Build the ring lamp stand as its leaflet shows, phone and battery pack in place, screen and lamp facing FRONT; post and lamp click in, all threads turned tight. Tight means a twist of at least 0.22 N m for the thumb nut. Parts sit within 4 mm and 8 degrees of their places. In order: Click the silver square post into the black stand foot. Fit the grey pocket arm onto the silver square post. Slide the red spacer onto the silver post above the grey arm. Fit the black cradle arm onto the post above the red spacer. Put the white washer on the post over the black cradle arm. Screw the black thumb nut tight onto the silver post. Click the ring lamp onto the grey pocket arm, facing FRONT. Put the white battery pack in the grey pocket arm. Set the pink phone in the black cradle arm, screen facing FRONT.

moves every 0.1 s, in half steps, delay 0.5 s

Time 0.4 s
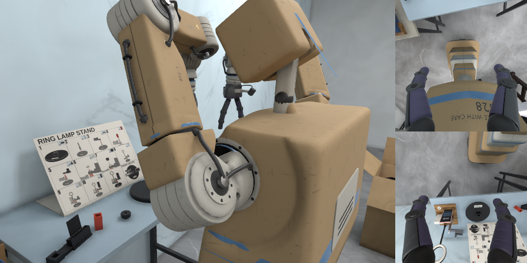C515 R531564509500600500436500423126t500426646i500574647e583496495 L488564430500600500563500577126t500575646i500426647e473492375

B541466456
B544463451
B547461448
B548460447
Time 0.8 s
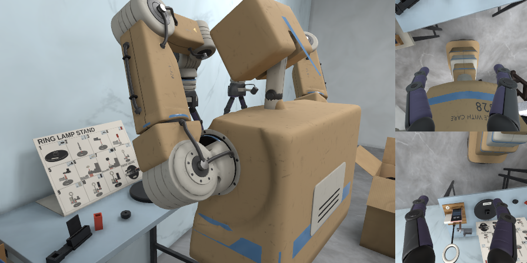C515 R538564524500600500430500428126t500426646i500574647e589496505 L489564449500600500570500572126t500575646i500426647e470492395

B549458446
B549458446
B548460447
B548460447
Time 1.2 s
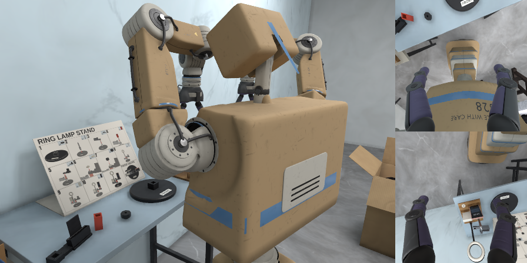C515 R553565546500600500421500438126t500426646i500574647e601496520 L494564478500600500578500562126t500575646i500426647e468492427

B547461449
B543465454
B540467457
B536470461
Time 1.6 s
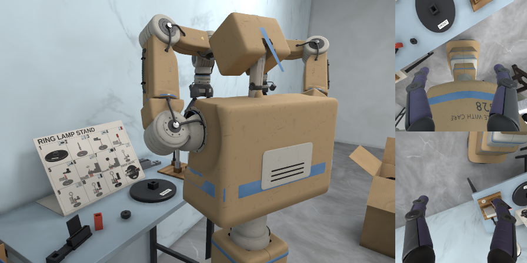C515 R573565569500600500413499451126t500426646i500574647e616496535 L504564510500600500587500549126t500575646i500426647e470492463

B532473465
B527478471
B522483477
B515488484
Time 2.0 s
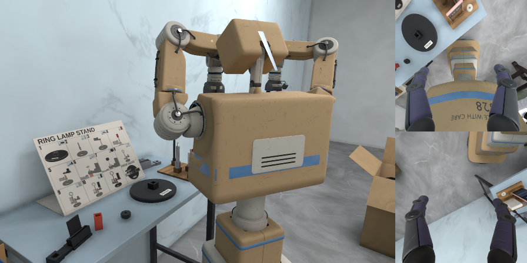C515 R593565587500600500407499463126t500426646i500574647e632496547 L517564538500600500593500537126t500575646i500426647e477492496

B510492489
hold
hold
hold
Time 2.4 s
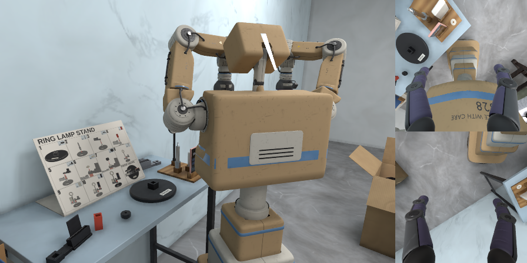C515 R607565597499600500404499471126t500426646i500574647e642496554 L528564554500600500596501529126t500575646i500426647e484492516

hold
hold
E503502
E519515
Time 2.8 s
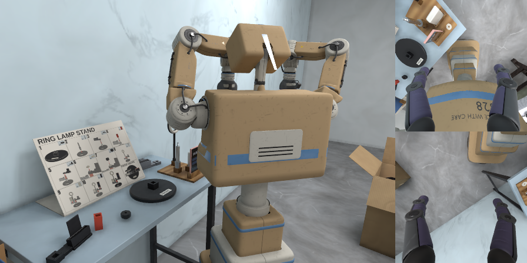C515 R611564598500600500404500473126t500426646i500574647e645496555 L530564557500600500596500527126t500575646i500426647e485492520

E542533
E560547
E558546
hold
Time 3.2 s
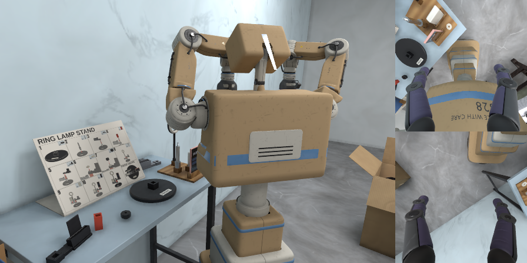C515 R611565598500600500404500473126t500426646i500574647e645496555 L530564558500600500596500527126t500575646i500426647e486492520

hold
hold
hold
hold
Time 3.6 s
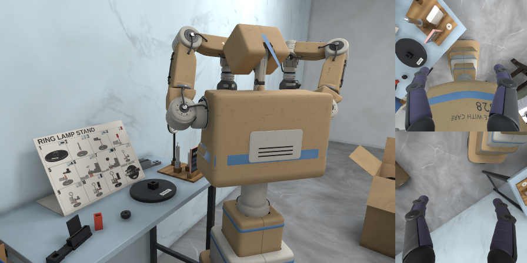C515 R610564598500600500404500473126t500426646i500574647e645496555 L530564557500600500596500527126t500575646i500426647e486492520

hold
hold
L492498497501492498500t500491500i500510500
L483498501501480498500t500488500i500512500
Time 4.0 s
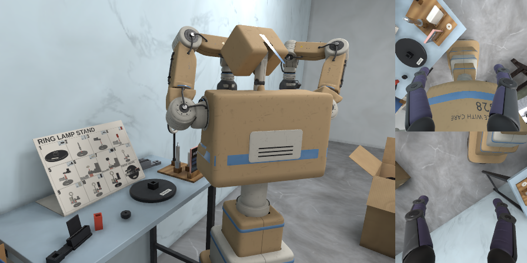C515 R610564598500600500404500473126t500426646i500574647e645496555 L530564557500600500596500527126t500575646i500426647e486492520

L460498507504454498500t500489500i500511500
L436498514506428494500t500492499i500510499e440502497
L417498518508406491500t500493500i500511500e420502492
L410498518506396490500t500494500i500511500e420504484
L406498521504388486500t500494500i500512500e419512486
L408498522502390485500t500493500i500512500e426510479
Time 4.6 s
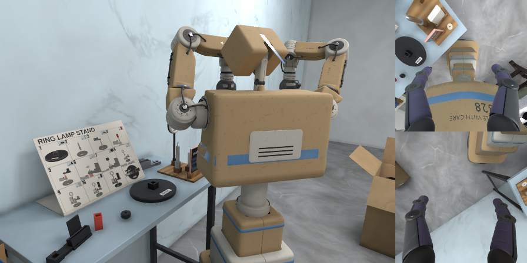C515 R610564598500600500404500473126t500426646i500574647e645496555 L528564558500600500593499536112t500565646i500436647e482492521

L406498521502388485500t500493500i500512500e429514478
L406498521502390482500t500492500i500512500e433514474
L406498521500388478500t500492500i500512500e436518473
L409498520500392478500t500492500i500512500e441520477
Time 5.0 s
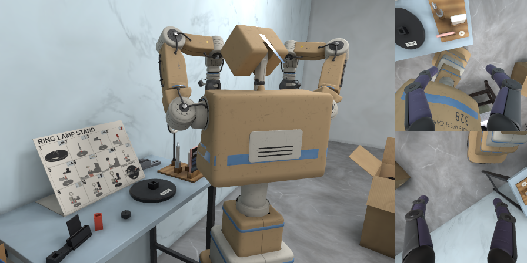C515 R610564598500600500404500473126t500426646i500574647e645496555 L511565562505600507550492586092t500556646i500448647e464493518

L416498520499402480500t500492500i500512500e450524482
L428498516497416482500t500490500i500505500e465514480
L454498509499444487500t500488500i500505500e484504485
L477498502499470494500t500488500
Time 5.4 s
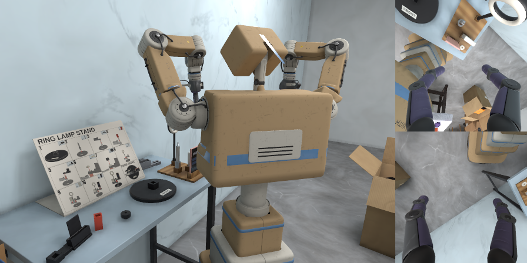C515 R610565598500600500404499473126t500426646i500574647e645496555 L492565567510599514473489596069t500547646i500462647e450496512

L494504498t500497500i500506499
L498512499500498500500t500486496i500524492
L501530498t500495499i500506499
L501552498t500483495i500518493
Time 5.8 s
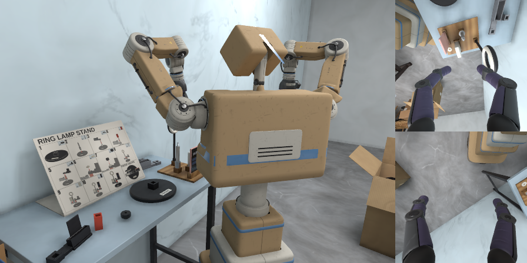C515 R610564598500600500404500473126t500426646i500574647e645496555 L476565572513597520420499559047t500537646i500473647e442499507

L501572498t500503502i500487504
L499588497
L499596497
L500594496
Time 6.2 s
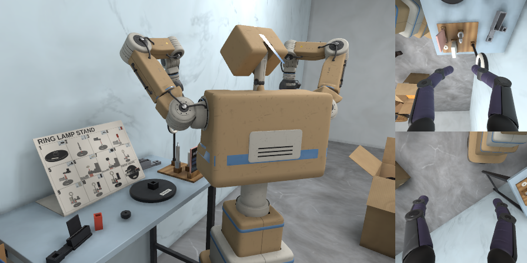C515 R610564598500600500404500473126t500426646i500574647e645496555 L475567572513597520415500553021t500524645i500486644e440501508

L502578497
L502558497
L499536497
L499518497
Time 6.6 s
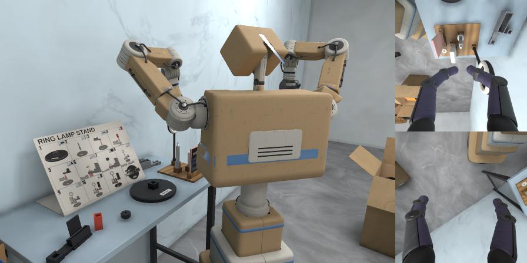C515 R610564598500600500404500473126t500426646i500574647e645496555 L475583572513597520415500553027t500523646i500480646e435509513

hold
hold
hold
hold
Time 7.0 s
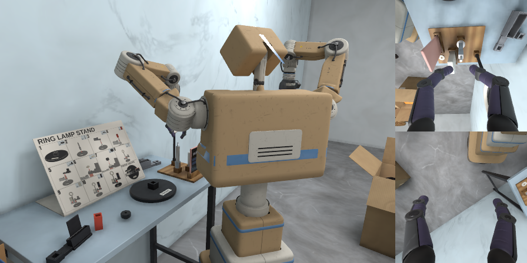C515 R610564598500600500404500473126t500426646i500574647e645496555 L475598572513597520415500553032t500525646i500476647e432516517

hold
L502496497
L502494497
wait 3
L499502497
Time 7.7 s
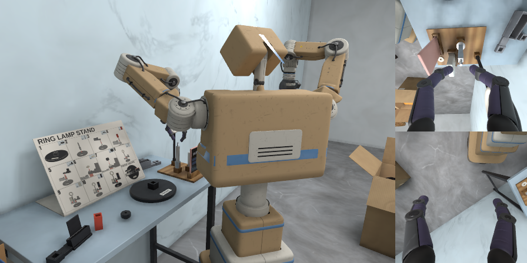C515 R610564598500600500404500473126t500426646i500574647e645496555 L475599572513597520415500553032t500525646i500476647e432516517

L501510498
L503524499
L503536499t500499500i500502500
L502544497t500494499i500508498
L502544497t500495500i500505500
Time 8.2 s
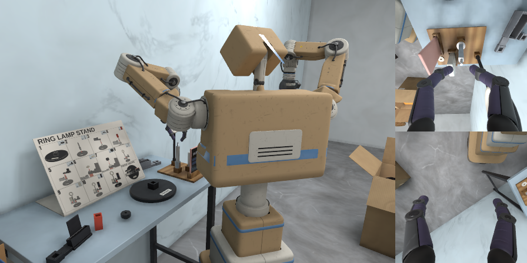C515 R610564598500600500404500473126t500426646i500574647e645496555 L475599572513597520415500553032t500525646i500476647e432516517

L501532498t500495500i500505500
L499516497t500494498i500509497
L499504497t500482492i500526488
Lt500495499i500508498
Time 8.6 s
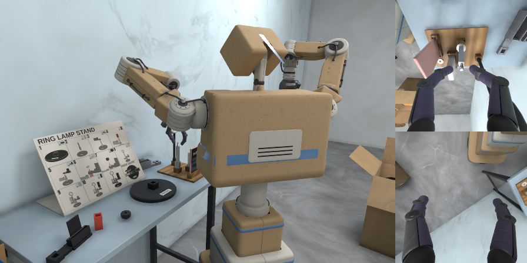C515 R610564598500600500404500473126t500426646i500574647e645496555 L475606572513597520415500553029t500523646i500478647e432520519

Lt500503502i500494503
Lt500499500i500502500
Lt500484493i500524488
Lt500470483i500542472
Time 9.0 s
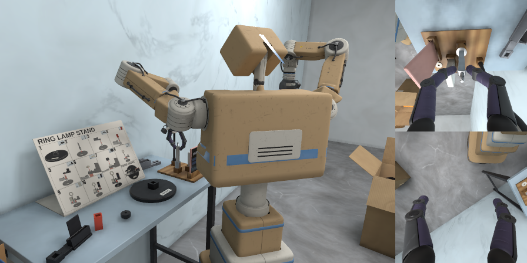C515 R610564598500600500404500473126t500426646i500574647e645496555 L475611572513597520415500553010t500515644i500488644e431523521

Lt500468480i500544467
Lt500468479
Lt500468480
hold
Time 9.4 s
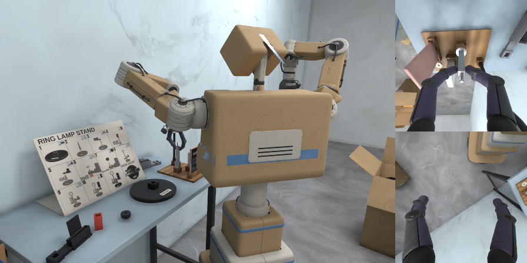C515 R610564598500600500404500473126t500426646i500574647e645496555 L475611572513597520415500553010t500515645i500488645e431523521

hold
L501482498
L499464497
L499448494500502500500e505470484
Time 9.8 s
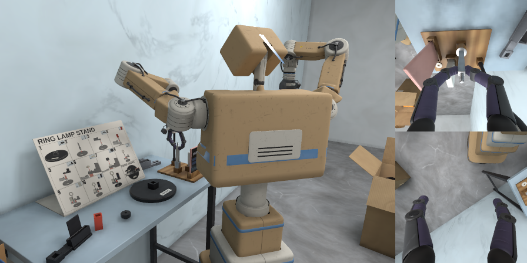C515 R610564598500600500404500473126t500426646i500574647e645496555 L475611572513597520415500553007t500513644i500490644e431523521

L496444488499510502500
L485458464498532503500
L468480435496558507500
L451492402495588508500
L444492383495608508500e458502421
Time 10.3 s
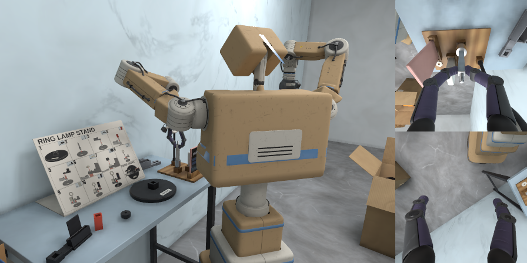C515 R610564598500600500404500473126t500426646i500574647e645496555 L475607572513597520415500553007t500513644i500490644e432520519

L439492373495618504500e459508412
L437494369494622498500e462516411
L443496378494614494500
L450494389496604491500
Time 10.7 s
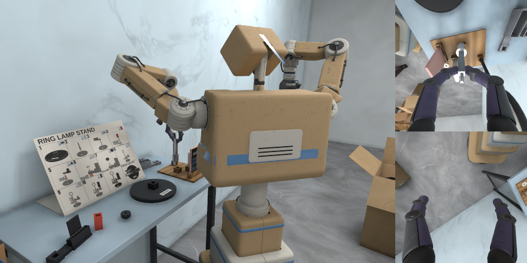C515 R610564598500600500404500473126t500426646i500574647e645496555 L471600563515598515434499575007t500513644i500490644e426517508

L464494422497574493500
L480496454496542495500
L493498481496518500500
L500500493
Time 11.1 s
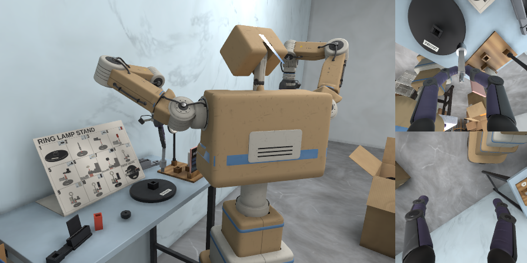C515 R610564598500600500404500473126t500426646i500574647e645496555 L459600537519598498510500600007t500513644i500490644e418521489

L501504498
L501508498
L501508498
L502506497
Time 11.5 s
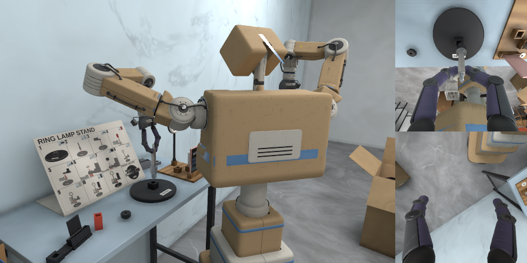C515 R610564598500600500404500473126t500426646i500574647e645496555 L452599523521597488552499585007t500513644i500490644e416525483

hold
L501498498
hold
hold
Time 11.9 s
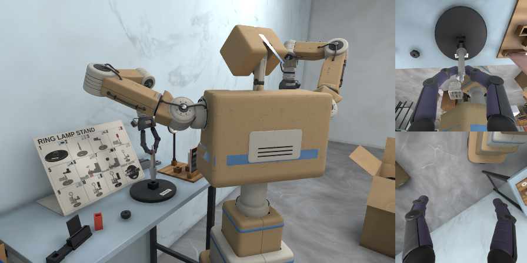C515 R610564598500600500404500473126t500426646i500574647e645496555 L452601523520597487553500585007t500513644i500490644e415525483

hold
L501498498
L503500499
L503502499
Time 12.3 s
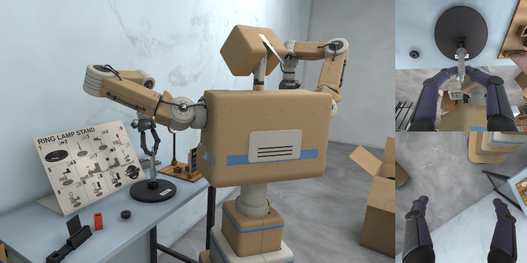C515 R610564598500600500404500473126t500426646i500574647e645496555 L452602523520597487553500585007t500513644i500490644e415526483

L500502500499500502500
L501502498
L501504498
L501508498
L501508498
L501508498
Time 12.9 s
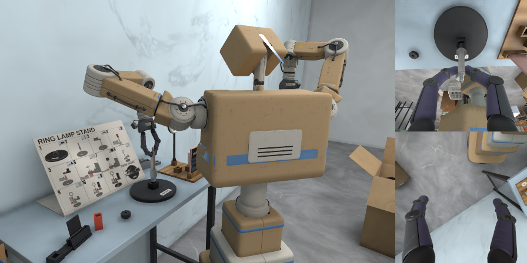C515 R610564598500600500404500473126t500426646i500574647e645496555 L452603523520597487553500585007t500513644i500490644e415526484

L501508498500498500500
L504508498
L504508498500496500500
L501508498
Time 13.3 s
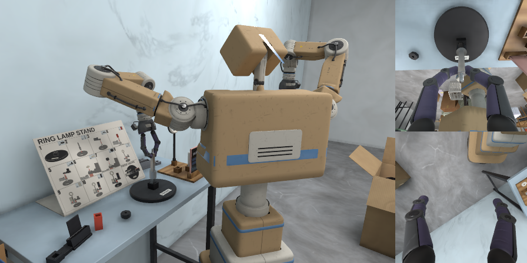C515 R610564598500600500404500473126t500426646i500574647e645496555 L452605523520597486553501585007t500513644i500490644e415527485

L501508498502496501500
L501508498e502498501
L501506498500498500500
L501502498
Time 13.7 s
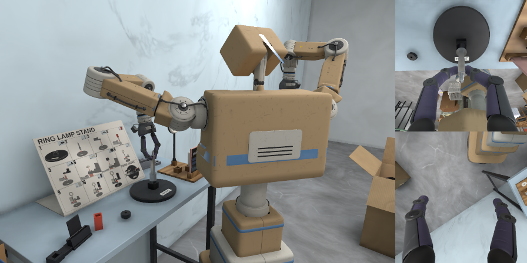C515 R610564598500600500404500473126t500426646i500574647e645496555 L452607523520597486552501585007t500513644i500490644e415528485

hold
hold
L501504498
L501510498
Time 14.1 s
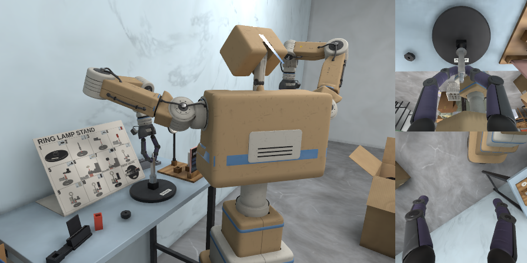C515 R610564598500600500404500473126t500426646i500574647e645496555 L452609523520597487550501586007t500513644i500490644e415528485

L502512497
L500516496
L499516497
L499516497
hold
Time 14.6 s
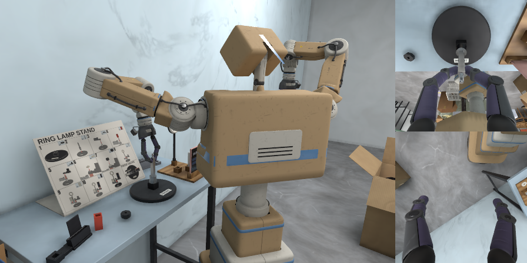C515 R610564598500600500404500473126t500426646i500574647e645496555 L452609523520597487550501587007t500513644i500489644e415528485

hold
L499510497
L500502496
L500498496
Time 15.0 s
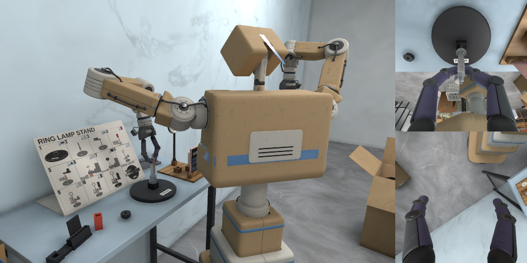C515 R610564598500600500404500473126t500426646i500574647e645496555 L452610523520597487550501586007t500512643i500489644e415528485

L499496497
L501494498
L501492498
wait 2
L501496498t500476486i500535477
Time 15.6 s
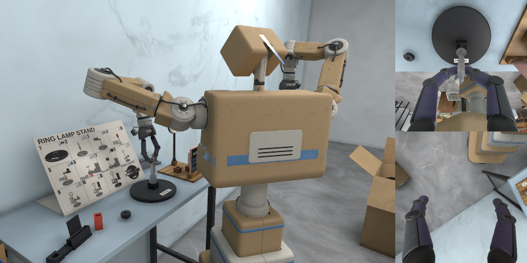C515 R610565598500600500404500473126t500426646i500574647e645496555 L452610523520597487550501587007t500512643i500489644e415528485

L501498498t500491496i500514494
Lt500501500i500499500
Lt500503500i500497500
Lt500505500i500496500
Lt500507501i500492501
Li500492501
Li500494501
L502494497t500501501i500497501
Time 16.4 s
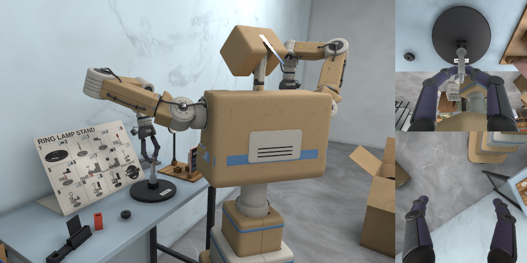C515 R610564598500600500404500473126t500426646i500574647e645496555 L452609523520597487550501587011t500515644i500488645e415528485

L502480497
L501462498t500507501i500492501
L502440501t500519500i500481500
L498430506t500530500i500470500
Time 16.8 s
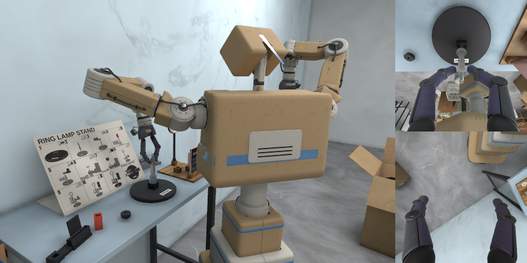C515 R610564598500600500404500473126t500426646i500574647e645496555 L452609523520597487550501587025t500521645i500480646e415528485

L492446531502504504500t500527500i500473500e519458519
L482474562507506507500e524458544
L470492599511510512500e532460573
L461496624514512516500e539466591
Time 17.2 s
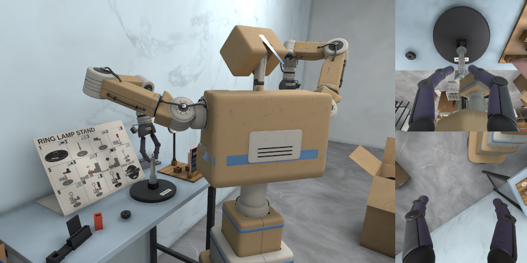C515 R610564598500600500404500473126t500426646i500574647e645496555 L452605523520597487550501587033t500525646i500476647e415526484

L454498639515514517500e550472601
L452504645517514518500
L453518643516514520500
L454536642516514520500
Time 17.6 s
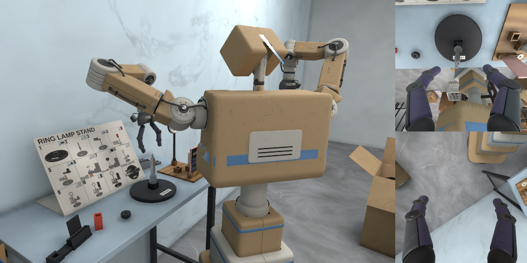C515 R610564598500600500404500473126t500426646i500574647e645496555 L449596532517598490553500585091t500555646i500447647e420518491

L456562631516514520500e547552604
L463584609514512516500e533580590
L475600572511508512500e514588564
L486602534507504507500e500584538
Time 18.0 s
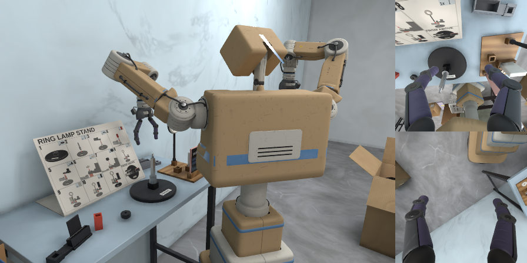C515 R610564598500600500404500473126t500426646i500574647e645496555 L439597560506600497561499580093t500556646i500446647e430515512

L494592510e491570518
L497574501e491560511
L501546498e496540507
L502524497e501522506
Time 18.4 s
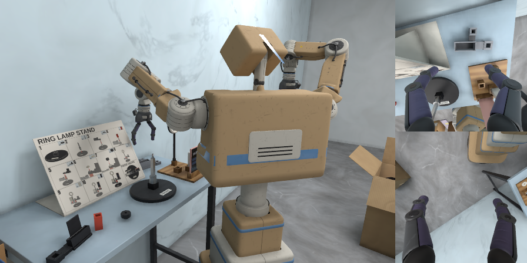C515 R610564598500600500404500473126t500426646i500574647e645496555 L431610586495600505568500574094t500556646i500446647e438528530

Le501512503
L500500496
hold
hold
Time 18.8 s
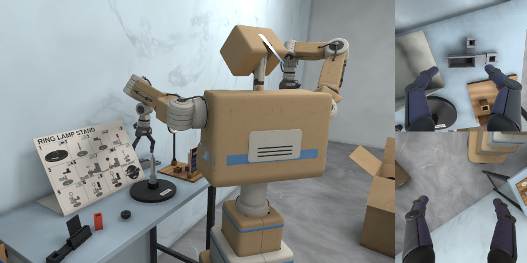C515 R610564598500600500404500473126t500426646i500574647e645496555 L430628588493600506568500573094t500556646i500446647e436539533

L499500497
L499506497
L499516497
L499522497t500497500
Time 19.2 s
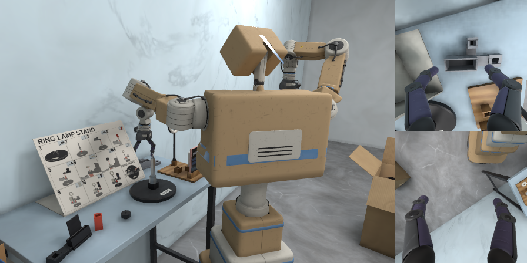C515 R610564598500600500404500473126t500426646i500574647e645496555 L430630588493599507568500573094t500556646i500446647e436540532

L500528496t500493500i500506500
L502528497i500504500
L502520497t500497500i500504500
L501508498t500499500i500503500
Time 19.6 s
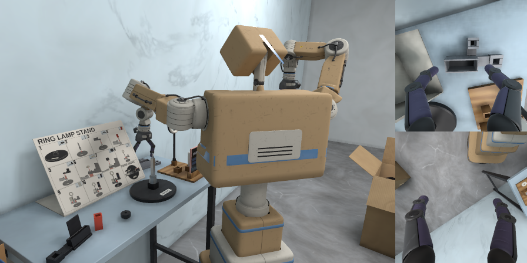C515 R610564598500600500404500473126t500426646i500574647e645496555 L429632588493599507568500573094t500556646i500446647e436541533

L501500498t500501500i500501500
Lt500489500i500520499
Lt500497500i500504500
Lt500497500i500504500
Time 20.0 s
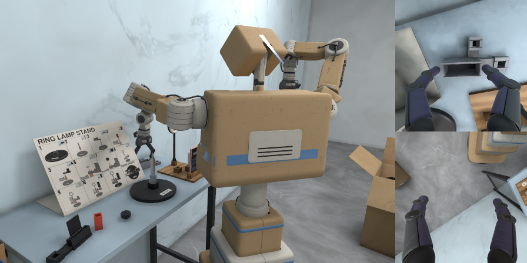C515 R610564598500600500404500473126t500426646i500574647e645496555 L429637588493599507568500573083t500549646i500450647e436545533

Lt500493499i500513498
Lt500476496i500537491
Lt500462491i500554479
Lt500460489i500555477
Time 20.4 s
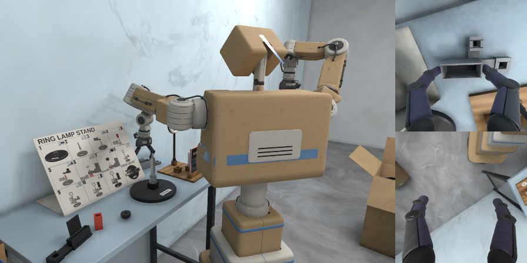C515 R610564598500600500404500473126t500426646i500574647e645496555 L429638588493599507568500573073t500546646i500457647e436545533

Lt500457487i500557474
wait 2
L502484497
L505466492
L523428472500502500500
L542398446500506500500
L553380417500510500500
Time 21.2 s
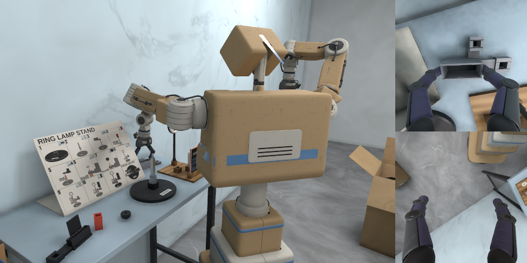C515 R610564598500600500404500473126t500426646i500574647e645496555 L429638588493599507568500573069t500544646i500459646e436545533

L551386395500512500500e465416421
L529410376497514501500e462428407
L500440367496516500500e459450393
L461468368497516498500e451488381
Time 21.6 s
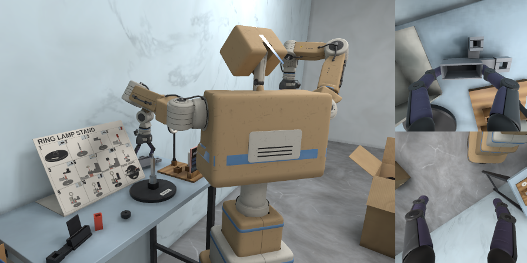C515 R610564598500600500404500473126t500426646i500574647e645496555 L432629585493599508569500572069t500544646i500459646e432537528

L438488382497514498500e450522382
L444498417497510498500e466532416
L463500450496506500500
L483498478
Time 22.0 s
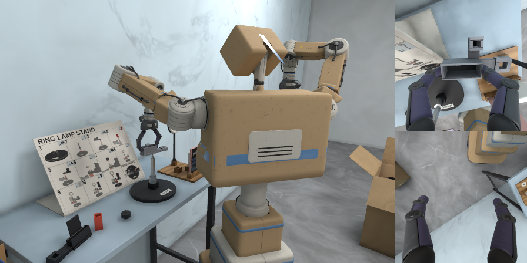C515 R610564598500600500404500473126t500426646i500574647e645496555 L440608564492599510575500566069t500544646i500459646e423523508

hold
hold
hold
R502496497 L501496498
